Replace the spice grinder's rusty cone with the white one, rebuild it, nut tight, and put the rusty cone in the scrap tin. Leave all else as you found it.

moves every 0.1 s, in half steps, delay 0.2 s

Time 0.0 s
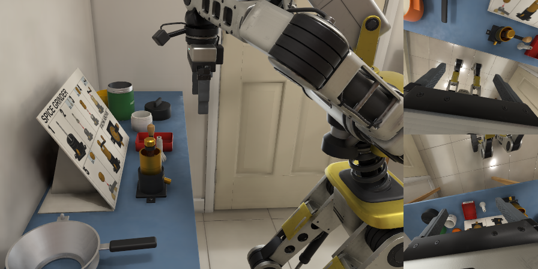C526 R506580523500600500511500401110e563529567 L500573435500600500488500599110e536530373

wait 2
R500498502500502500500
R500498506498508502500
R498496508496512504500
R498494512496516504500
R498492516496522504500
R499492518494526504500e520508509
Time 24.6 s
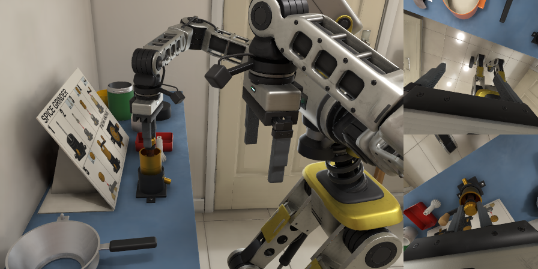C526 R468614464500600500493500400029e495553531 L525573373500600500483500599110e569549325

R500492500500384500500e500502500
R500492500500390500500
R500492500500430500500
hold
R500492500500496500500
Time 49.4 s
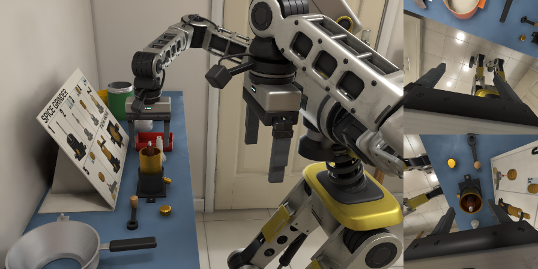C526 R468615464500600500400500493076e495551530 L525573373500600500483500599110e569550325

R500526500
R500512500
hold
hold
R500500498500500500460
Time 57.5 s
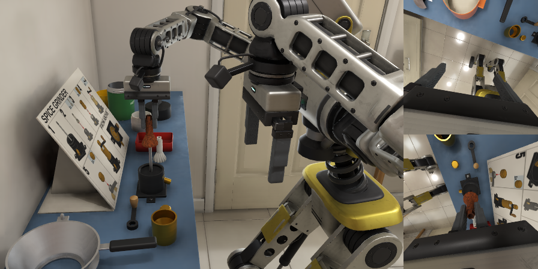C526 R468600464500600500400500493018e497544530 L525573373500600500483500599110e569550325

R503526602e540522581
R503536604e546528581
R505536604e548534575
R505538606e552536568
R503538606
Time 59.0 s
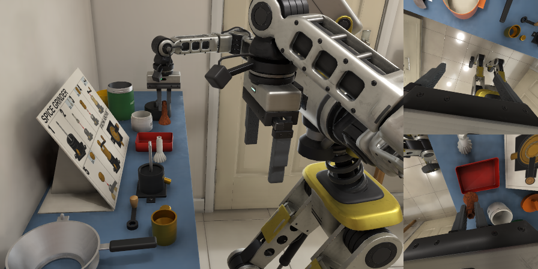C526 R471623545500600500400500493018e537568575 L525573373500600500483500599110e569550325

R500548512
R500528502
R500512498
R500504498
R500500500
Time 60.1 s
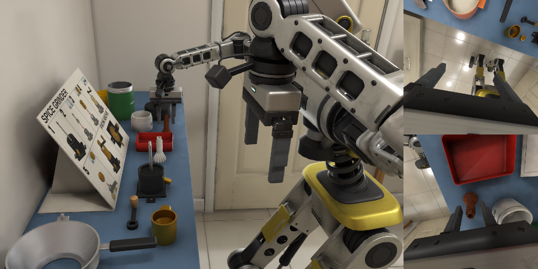C526 R471638553500600500400500493040e539571575 L525573373500600500483500599110e569550325

hold
R500474500
R500444498
R500416492
R499406478
R498424446e480478491
R497452416e464474485
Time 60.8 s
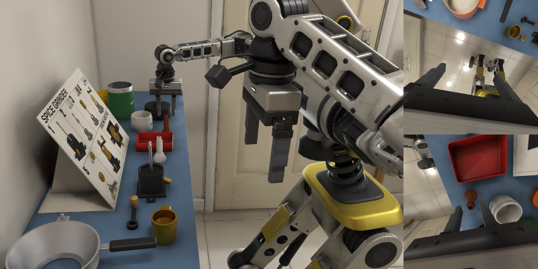C526 R471627553500600500400500493040e540570576 L525573373500600500483500599110e569550325

R495486398e453472479
R497512392
R497526392
R497530396
R495528406
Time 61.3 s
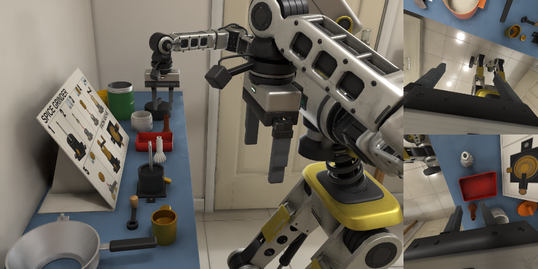C526 R470617530500600501400500493040e530564571 L525573373500600500483500599110e568550325

R498524422
R498516448e469488475
R499508472
R500502488
hold
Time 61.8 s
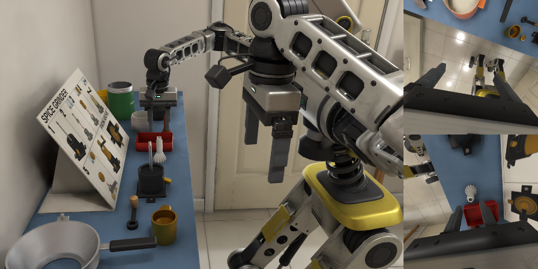C526 R470624508500600501400500493040e516560562 L525573373500600500483500599110e568550325

hold
hold
hold
R500522502
R498544504
R498556504
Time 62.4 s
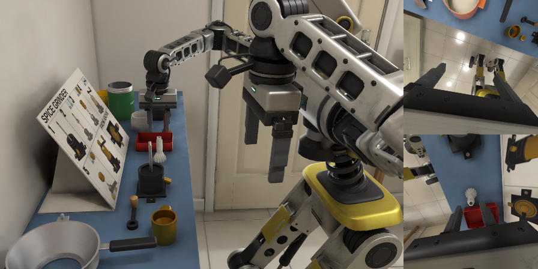C526 R470625506500600500400500493040e515560561 L525573373500600500483500599110e568550325

R500554500
R500540500
R500524500
R500510500
hold
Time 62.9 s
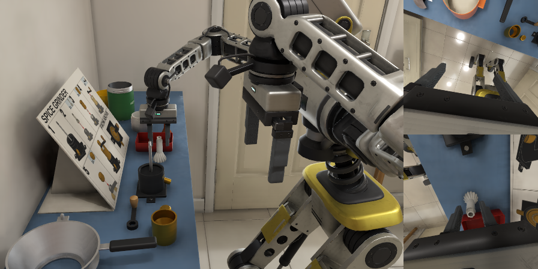C526 R469637507500600500400500493040e514564561 L525573373500600500483500599110e568550325

hold
R500500500500500500460
hold
hold
hold
hold
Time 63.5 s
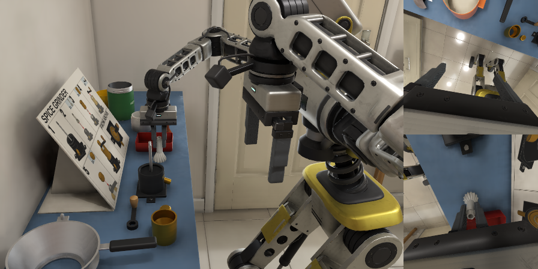C526 R470638507500600500400500493018e514565561 L525573373500600500483500599110e568550325

hold
R500474494500496500500
R500446486500492500500
R499426464500486500500
R498420442500480500500e473460467
R498420426500478500500
R498422420500480500500
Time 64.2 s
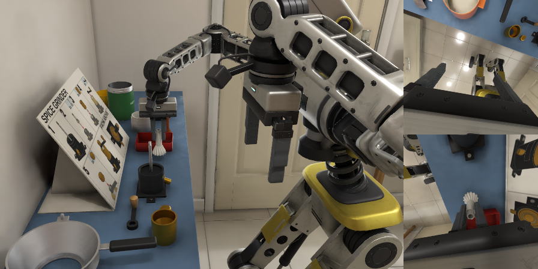C526 R469628503500600500401500487018e513562560 L525573373500600500483500599110e568550325

R498426418500480500500
R498426418500478500500
R498426418500478500500
R498432418500478500500
R498452424498482500500e478468435
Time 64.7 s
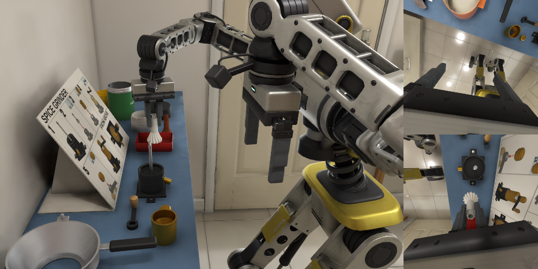C526 R469607482500600500406500467018e503550545 L525573373500600500483500599110e569549325

R496476436498486500500
R497500462500490500500
R500514488
R500512500
hold
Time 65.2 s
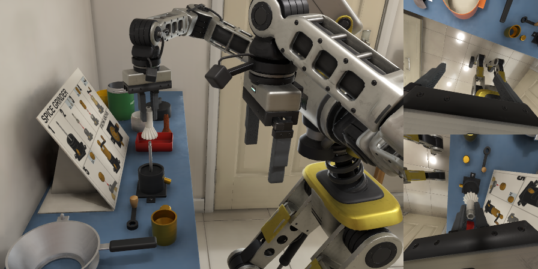C526 R468597464500600500412500453018e497544530 L525573373500600500483500599110e569549325

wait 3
R500500500
R502502500
R502504500
R500508500
R500510500
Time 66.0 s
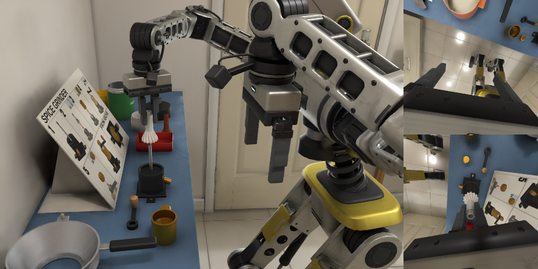C526 R468599464500600500412500452018e497545530 L525573373500600500483500599110e569549325

R500510500
R500508500
R500508500
R500508500
hold
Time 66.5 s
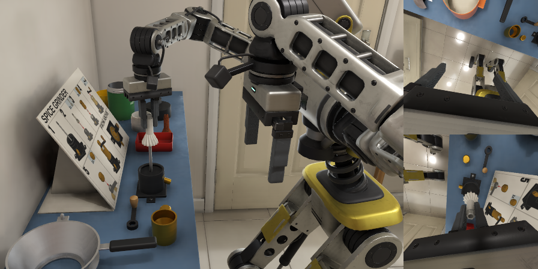C526 R468601464500600500412500452018e497546530 L525573373500600500483500599110e569549325

hold
hold
R500518500
R500542500
R500564500
R500574500
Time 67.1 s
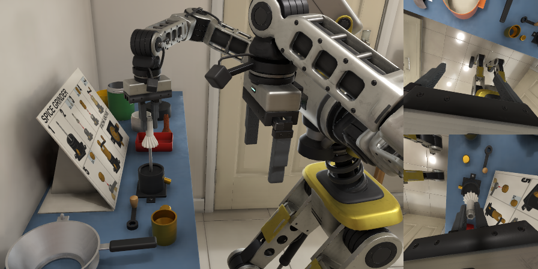C526 R468603464500600500412500452018e496547530 L525573373500600500483500599110e569549325

R500568500
R500554500
R500534500e498508498
R502520500
R500506500
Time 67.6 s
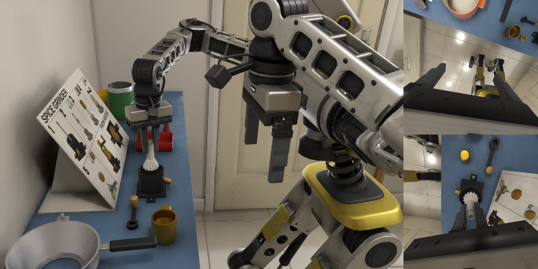C526 R468621464500600500412500452018e494555530 L525573373500600500483500599110e569549325

hold
hold
R500502500
R500502500500500500522
hold
hold
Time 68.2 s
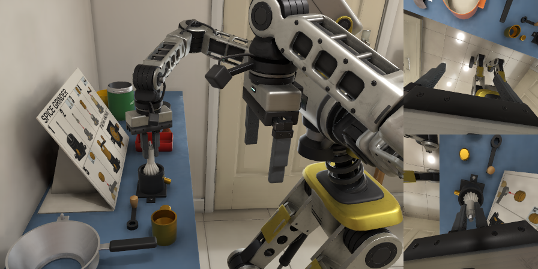C526 R468623464500600500412500452018e494555530 L525573373500600500483500599110e568550325

hold
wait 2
R500472500
R500442500
R502416496500504500500
R504406486500508500536
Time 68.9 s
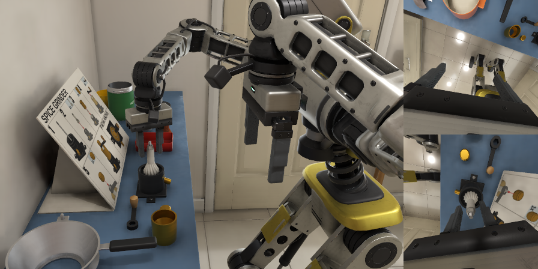C526 R468620464500600500412500452040e494554530 L525573373500600500483500599110e568550325

R513430454500514500500
R522470421500518500500
R525514405500520500500e484488418
R525544405500520500500
R523560409500522500500
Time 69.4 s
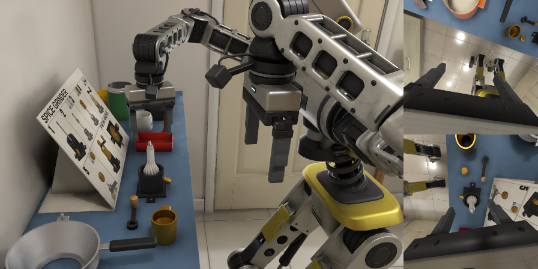C526 R472604452500600500407500463076e494546523 L525573373500600500483500599110e568550325

R523564411500522500500
R523566413498520500500
R523566415498520500500
R522558423498518500500
R518548435500514502500
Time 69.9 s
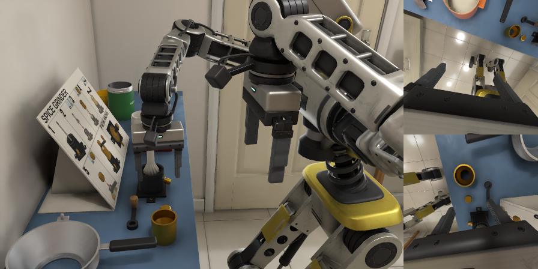C526 R478618429500600500402500480076e490551499 L525573373500600500483500599110e568550325

R511532458500510502500
R505518476498506500500
hold
R500502498
R500500500
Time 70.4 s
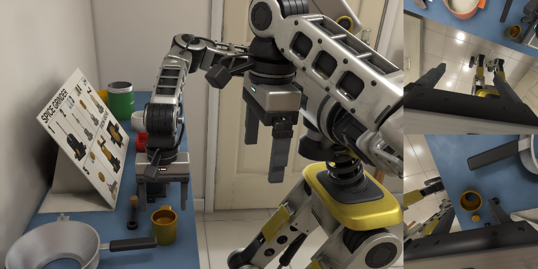C526 R482630415500600500400500493076e491558484 L525573373500600500483500599110e568550325

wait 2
R500518500
R498538498
R498548498
R500546500
R502534500
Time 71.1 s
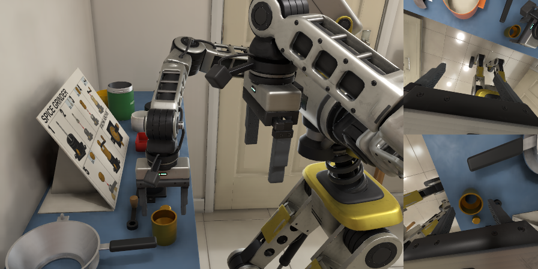C526 R482634414500600500400500492076e491560484 L525573373500600500483500599110e569550325

R500520500
R500510500
hold
hold
R500498500500500500460
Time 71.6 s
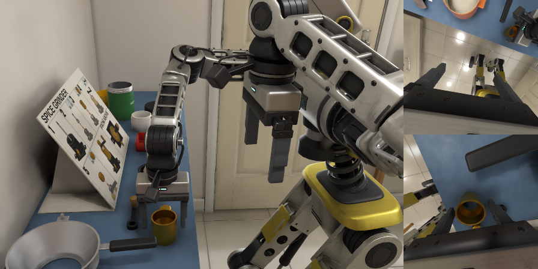C526 R482641414500600500400500492076e491564482 L525573373500600500483500599110e569550325

R500498500500500500460
R500500500500500500460
R500500500500500500490
R500500500500500500490
R500500500500500500490
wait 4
R500476502
R498450508e500466514
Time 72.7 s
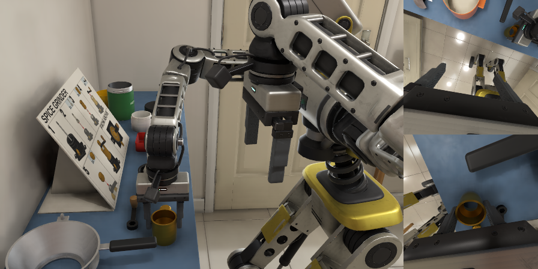C526 R482641414500600500400500492058e491564482 L525573373500600500483500599110e568550325

R493428526e499450530
R487418546 L500500500
R482418563
R480426571
R480434577
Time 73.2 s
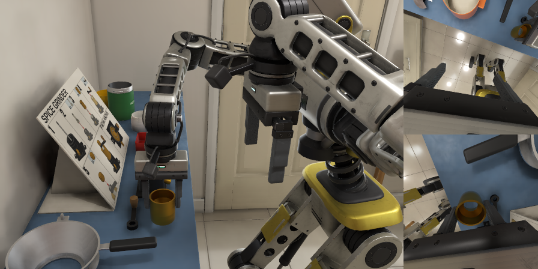C526 R480628420500600500400500492058e491555489 L525573373500600500483500599110e569550325

R478438581
R478440583
R478442583
R477442585
R476448583
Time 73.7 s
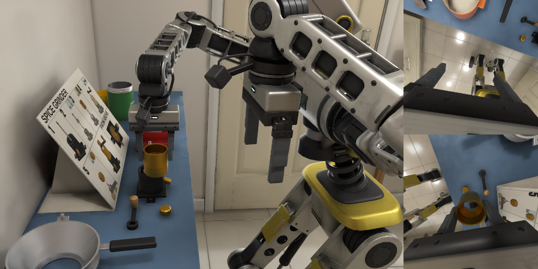C526 R475609441500600499400500492058e492546511 L525573373500600500483500599110e569550325

R480474579e520492559
R482508569e516504552
R489552540e503522532
R496586514
R500588500
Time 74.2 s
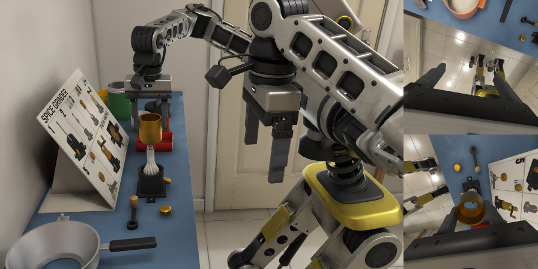C526 R469601462500600500400500492058e497544529 L525573373500600500483500599110e569550325

R500570498
R500546500
R500526500
R500510500
R500504500
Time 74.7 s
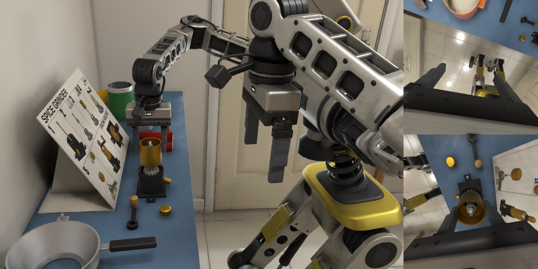C526 R468620464500600500400500492058e495552530 L525573373500600500483500599110e568550325

R500500500
hold
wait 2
R500500498
R498504498
R500508498
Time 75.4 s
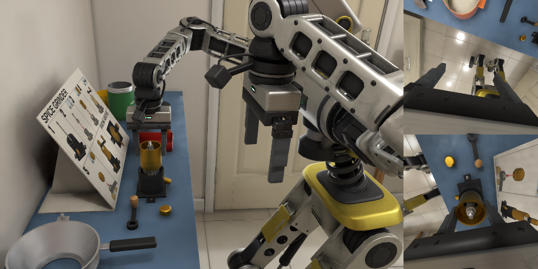C526 R468622464500600500400500492058e494553530 L525573373500600500483500599110e568550325

R500510500
R500510500
R500508500
R500508500
R502510500
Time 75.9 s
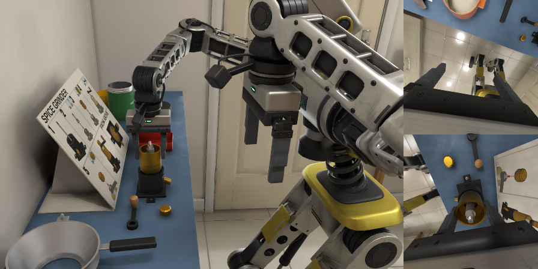C526 R468624464500600500400500492058e494554530 L525573373500600500483500599110e568550325

R500510500
R500506500
R500502500
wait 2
R500502500500500500518
hold
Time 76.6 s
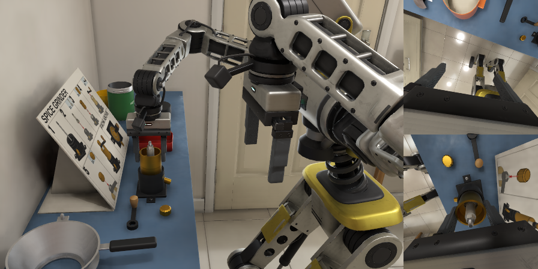C526 R468626464500600500400500492058e494555529 L525573373500600500483500599110e568550325

hold
hold
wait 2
R500478500
R500452500500500500468
R500426500
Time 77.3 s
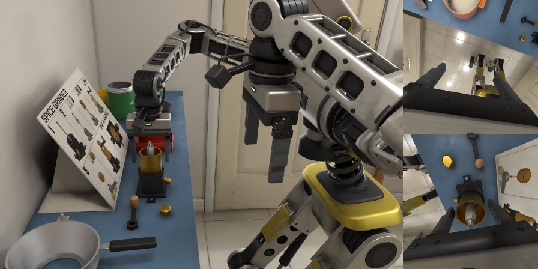C526 R468626464500600500400500492076e493555529 L525573373500600500483500599110e568550325

R500418494e512456496
R495442468e499468470
R490482440e484490442
R486522424
R484546418
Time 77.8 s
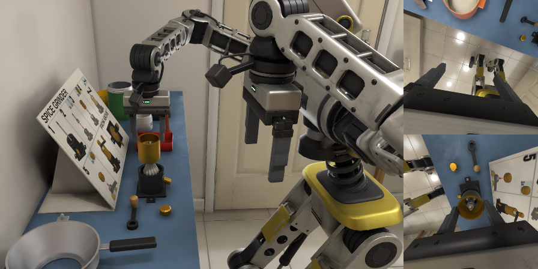C526 R468610461500600500400500492058e495548527 L525573373500600500483500599110e568549325

R481564409
R483572414
R490552440
R495524474
hold
